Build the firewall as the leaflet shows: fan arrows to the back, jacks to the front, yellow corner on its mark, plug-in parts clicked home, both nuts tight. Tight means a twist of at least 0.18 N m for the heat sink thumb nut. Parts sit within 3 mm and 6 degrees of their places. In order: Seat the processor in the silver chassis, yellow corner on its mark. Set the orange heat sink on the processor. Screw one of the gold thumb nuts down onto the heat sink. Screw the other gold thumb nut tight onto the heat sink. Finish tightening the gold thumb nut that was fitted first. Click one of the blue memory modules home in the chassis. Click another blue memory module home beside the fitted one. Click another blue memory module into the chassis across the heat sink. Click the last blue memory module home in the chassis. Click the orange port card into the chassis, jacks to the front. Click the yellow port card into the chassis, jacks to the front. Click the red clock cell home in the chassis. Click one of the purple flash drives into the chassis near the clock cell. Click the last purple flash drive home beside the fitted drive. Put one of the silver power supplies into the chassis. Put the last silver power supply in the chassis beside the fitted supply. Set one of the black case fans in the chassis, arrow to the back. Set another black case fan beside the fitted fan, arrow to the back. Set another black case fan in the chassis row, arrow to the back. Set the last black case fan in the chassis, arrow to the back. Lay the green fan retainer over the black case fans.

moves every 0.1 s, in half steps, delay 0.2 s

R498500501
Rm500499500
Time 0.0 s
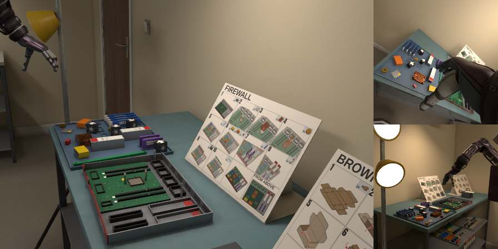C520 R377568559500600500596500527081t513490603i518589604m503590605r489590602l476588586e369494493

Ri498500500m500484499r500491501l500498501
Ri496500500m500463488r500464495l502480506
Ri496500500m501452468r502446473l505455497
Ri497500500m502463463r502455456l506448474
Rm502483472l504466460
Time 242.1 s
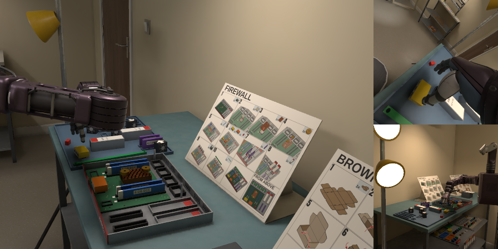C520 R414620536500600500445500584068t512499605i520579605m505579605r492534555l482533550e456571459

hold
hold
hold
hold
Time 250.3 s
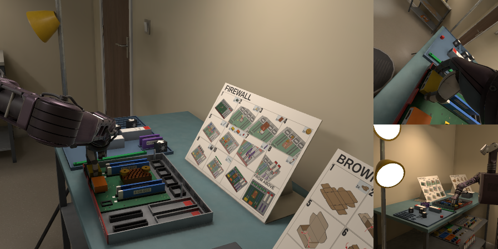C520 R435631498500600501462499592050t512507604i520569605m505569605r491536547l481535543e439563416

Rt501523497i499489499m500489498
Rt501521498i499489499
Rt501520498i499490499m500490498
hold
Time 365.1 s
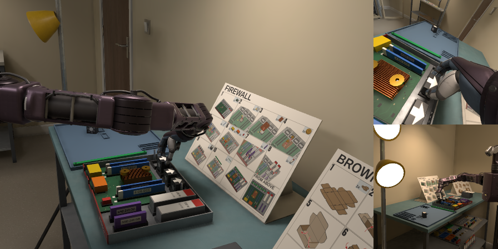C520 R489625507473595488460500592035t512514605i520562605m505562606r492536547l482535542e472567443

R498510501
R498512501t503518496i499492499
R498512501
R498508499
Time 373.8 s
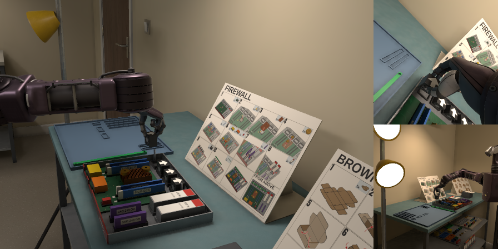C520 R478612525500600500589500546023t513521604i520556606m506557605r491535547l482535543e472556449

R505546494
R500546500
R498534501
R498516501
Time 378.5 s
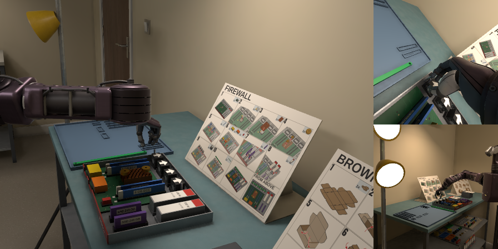C520 R473618523500600501571500570019t513524604i520555605m505555605r492534555l482533550e472560441

R457500509500460500500e499494496
R457500509499460502500
R459498508500460500500
R459500508500460500500
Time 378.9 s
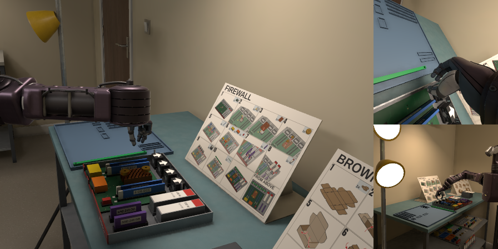C520 R464618525500600501548500588021t513523604i520556605m505556605r492534556l482533550e471560440

R457502509500458500500
R457504509500458500500
R457506509500458500500
R459510508501460502500
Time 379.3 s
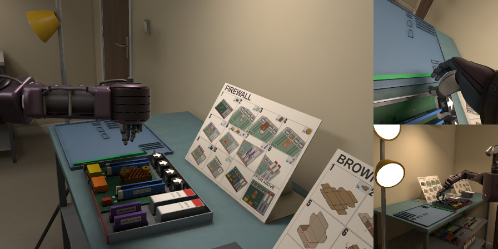C520 R456618526500600500521500598021t513523604i520556605m505556605r492534556l482533550e472560441

R461512508501460502500
R463518509500460500500
R465522509500460500500
R471530507500460500500
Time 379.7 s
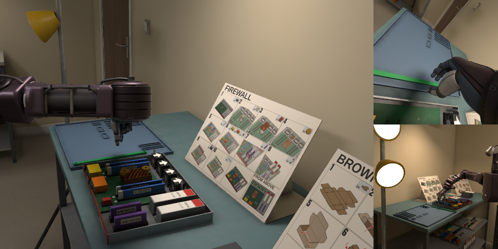C520 R448620528499600500492500600021t513523604i520556605m505556605r492534556l482533550e472559444

R478532503500462500500
R488532502500468500500
R494526502500478500500
R496518501
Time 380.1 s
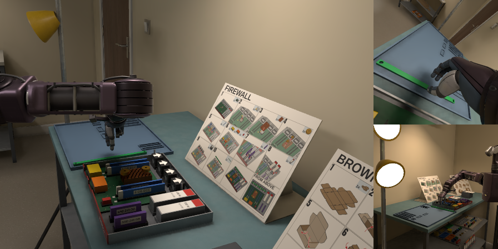C520 R442625530500600500465500593021t513523604i520556605m505556605r492534556l482533550e472560449

R496510499500496500500
hold
hold
hold
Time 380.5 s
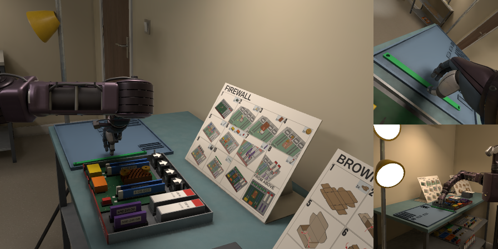C520 R442630530499600500455500589021t513523604i520556605m505556605r492534556l482533550e472561452

R502502499501500498500
R504506501501498498500
R502518499
R500526500
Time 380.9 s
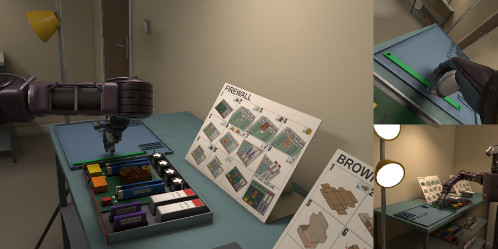C520 R442630530500600500455500589021t513523604i520556605m505556605r492534556l482533550e472561452

R498520501
hold
hold
hold
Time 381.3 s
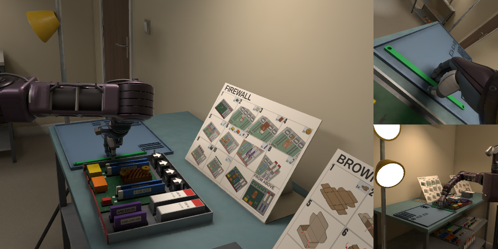C520 R442634530500600500454500589021t513523604i520556605m505556605r492534556l482533550e472562453

R498502499
R498506501
R498510501
R498512499
hold
R498498499t500498501m501500500
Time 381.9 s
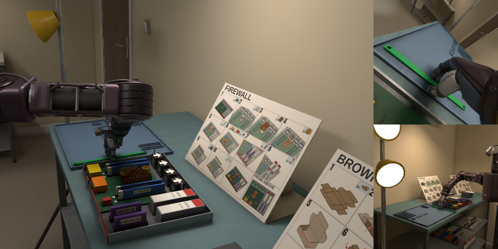C520 R442635530500600500454500589019t513524604i520556605m505556605r492534556l482533550e472563453

hold
Rt500497501
R498500499
Rt499497501
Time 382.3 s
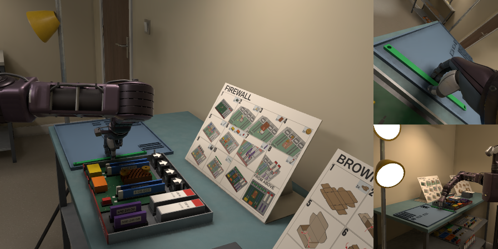C520 R442635530500600500454500589020t513524604i520556605m505556605r492534556l482533550e472563453

Rt500496501
R499500498t500504500i500496500m500495500
Rt500505500
Rt500505500i500496500m500495500
R498498501t500505500i500496500m499495500
Rt500506499i500496500m500495500
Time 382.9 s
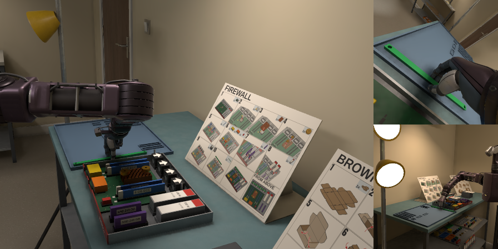C520 R443635530500600500454500589014t513527605i520553605m506552605r492534556l482533550e472563453

Rt500503499i500496500m500499499
Rt500503499i500499500m500498499
Rt501509497i499498499m499496498r500500499
Rt501515495i499495498m499493497r500500497l500500498
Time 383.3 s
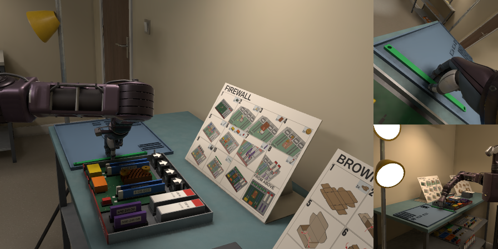C520 R443635530500600500454500589010t513528605i520550606m506550606r492534556l482533550e472563453

Rt502517494i499493497m499492496
Rl501500498
Rt501515495r500500498l501500498
Rr500500498
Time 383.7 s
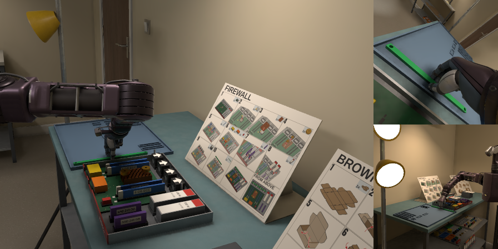C520 R443635530500600500454500589007t513530604i520550605m505550605r492534553l482533548e472563453

Rm500493497r500500498l500500498
hold
Rr500500498l500500498
R498480501
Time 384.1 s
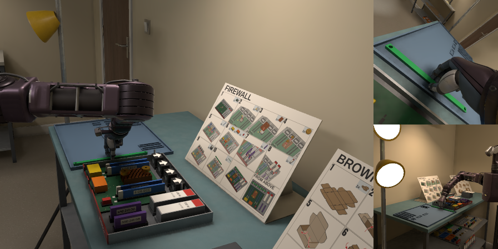C520 R443635530500600500454500589007t513530605i520550605m505549605r492534551l483533546e472563453

R498454501
R498436499500502500500r500501498l500501499
R498432499500504500500
R506444494500514500500
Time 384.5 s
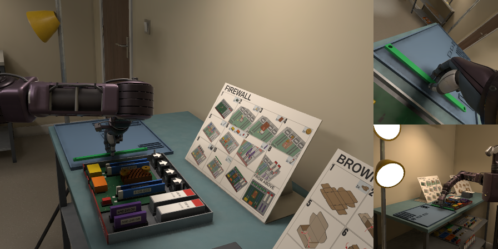C520 R443629530500600500454500589007t513530605i520550605m505550605r492534549l482533544e472562452

R519462488500526500500
R532478480500534500500
R537486476500538500500i498493498r499501499l500501499
R539490476500540500500
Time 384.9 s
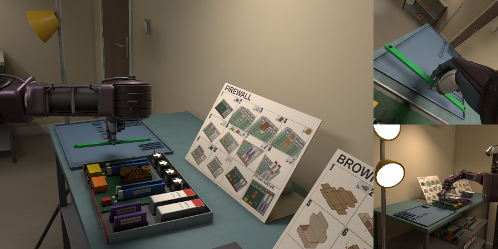C520 R445619528500600500466500594007t513530605i520550605m505550605r492535548l482534544e472560446

R541494475499540498500
R542496475499542498500
R541496475500540500500
R541498475500540500500
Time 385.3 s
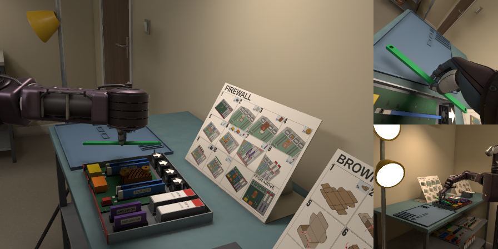C520 R454618523500600500493500600007t513530605i519550605m505550605r491535547l482535543e471561437

R541498475500540500500
R541500475500540500500
R541500475500540500500
R541500475498540499500
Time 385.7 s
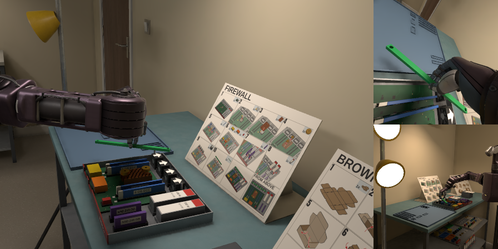C520 R463617517500600501522499598007t513530605i519550605m505550605r491535547l482535543e469564430

R542498475498542499500
R542498475499542498500
R541500475500540500500
R540500473500540500500
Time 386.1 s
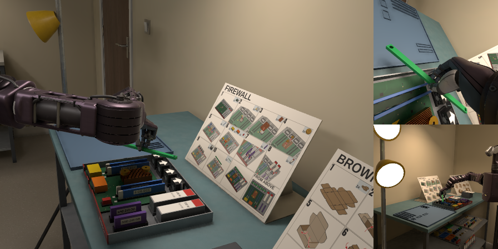C520 R472617512500600500549500587007t513530605i519550605m505550605r491535547l482535543e468565425

R541502475500540500500
R541502475499540498500
R541504475499540498500
R541506475499540498500
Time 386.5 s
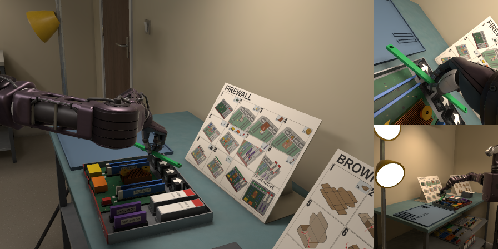C520 R479618507500600500569500572007t513530605i519550605m505550605r491535547l482535543e467566422

R539508476500538500500
R532508480500534500500
R521508487500526500500
R511508495499516498500
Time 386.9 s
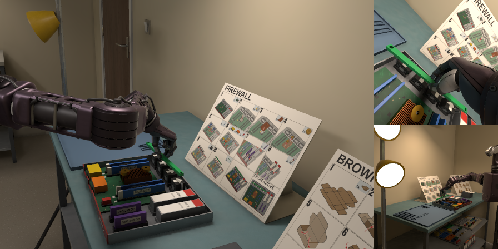C520 R489619501500600501588500548007t513530605i519550605m505550605r491535547l482535543e466566422

R502508499
hold
hold
Rt500515495i499492497m500493498r500501500
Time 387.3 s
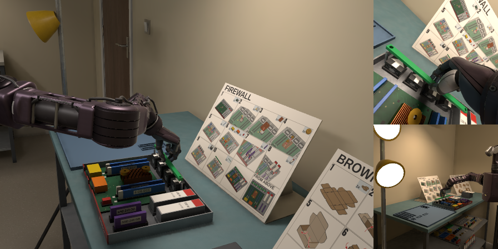C520 R491621500500600500592499539007t513530605i519550605m505550605r491535547l482535543e467566423

hold
R498500501
hold
hold
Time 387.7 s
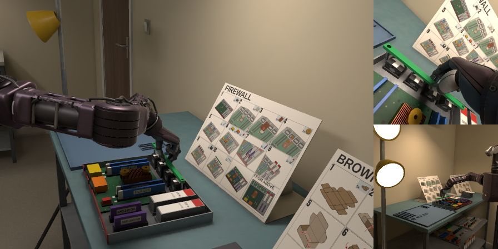C520 R491621500500600500592499539007t512530605i520550605m506550606r491536547l482535543e467566423

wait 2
R498500501498502501500m499492496
R499504502493504498500
R497506503491506497500
R497510503
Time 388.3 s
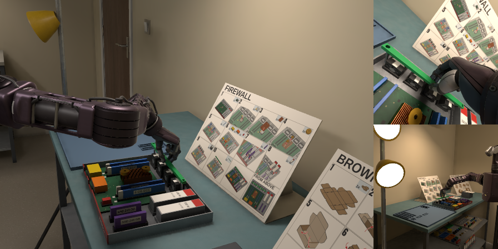C520 R491621500500600500592500538007t512530605i520550605m506550606r491536547l482535543e467566423

R499510502
R500512500
R498512499
R498512499
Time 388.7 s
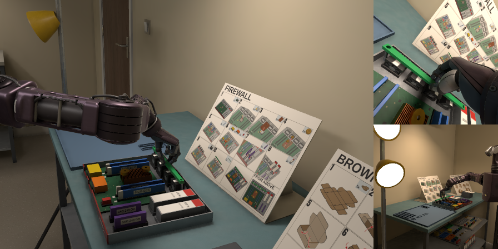C520 R491623500502600496593500536007t512530605i520549605m505550606r491536547l482535543e468565426

Rt502515495i499494498
R498498501
hold
hold
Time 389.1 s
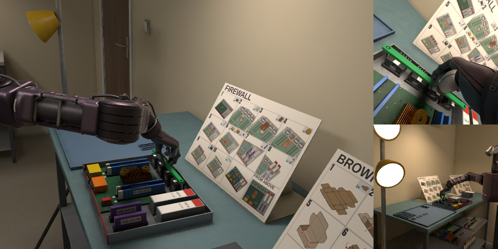C520 R491624500502600496593500536007t512530605i520549605m505550605r491536547l482535543e468565427

hold
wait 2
R499502498
R499506498
R498508499
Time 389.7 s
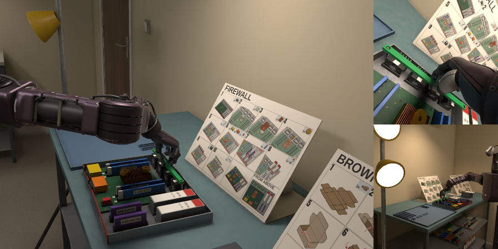C520 R491624500502600496593500536007t512530605i520549605m505550605r491536547l482535543e468565427

R498508501
hold
hold
R499496498
R499486498
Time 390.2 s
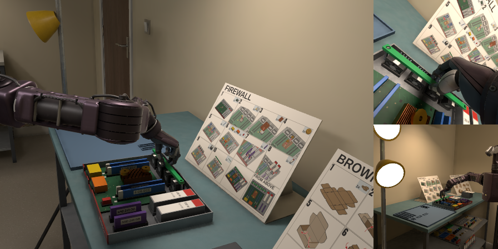C520 R491624500502600496593500536007t512530605i520549605m505550605r491536547l482535543e468565427

R500486500
R498490501
hold
hold
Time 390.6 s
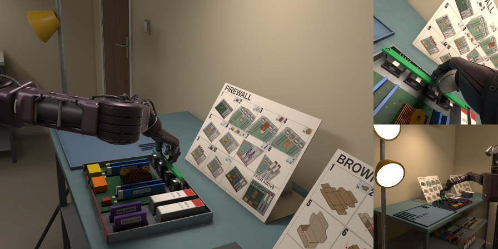C520 R491623500501600496593500536007t512530605i520550605m505550605r491536547l482535543e468565426

hold
R499498498
R499494498
R499494498503500503500
R501496498509500508500
R501500498511500507500
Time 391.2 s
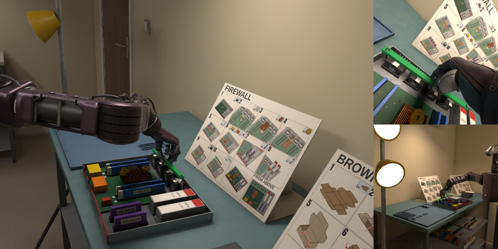C520 R491622500501600496593500536007t513530605i520550605m505550605r491536547l482535543e468565426

R499504498507500504500
R498508499
R498510499
R498512499
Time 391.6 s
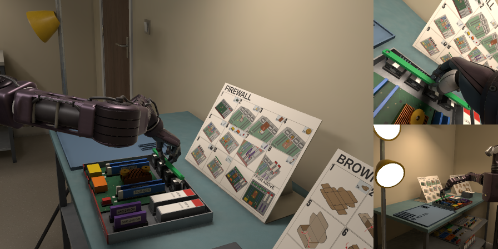C520 R491623500497600501593502536007t513530605i520550605m505550605r491536547l482535543e467566424

R498508499
hold
R498500501
hold
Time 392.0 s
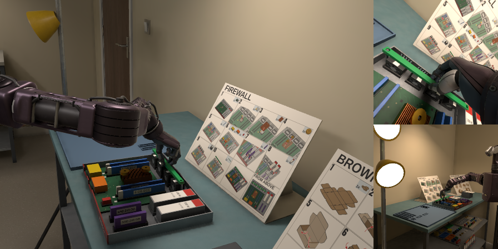C520 R491624500498600502593502536007t513530605i520550605m505550605r491536547l482535543e467566424

hold
hold
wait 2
R500490500
R500484500
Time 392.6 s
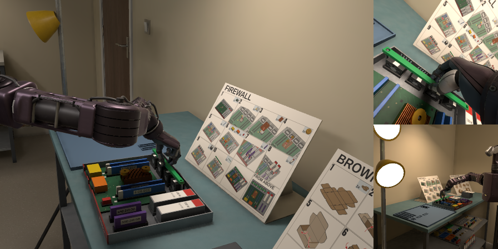C520 R491624500497600502593502536007t512530605i520550605m505550605r491536547l482535543e467566424

R498486501
hold
hold
hold
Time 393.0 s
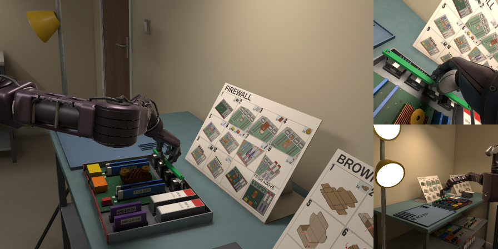C520 R491622500497600501593502537007t513530605i520550605m505550605r491536547l482535543e467566423

R500496500
R500494500
R500494500504500501500
R498496499509500503500
R498500499509500503500
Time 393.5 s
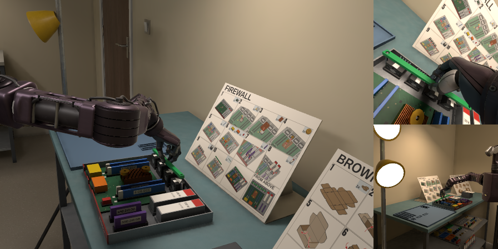C520 R491622500497600501593502536007t513530605i520550605m505550605r491536547l482535543e467566423

R498506501
R499510502
R498512501
R498512501
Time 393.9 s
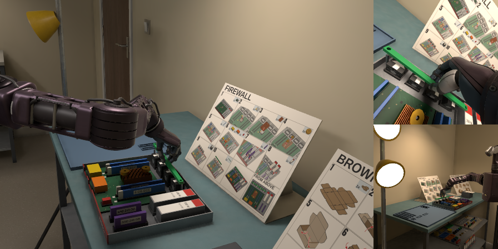C520 R491622500496600507593502537007t512530605i520550605m505550605r491536547l482535543e466566421

hold
R498498501
hold
hold
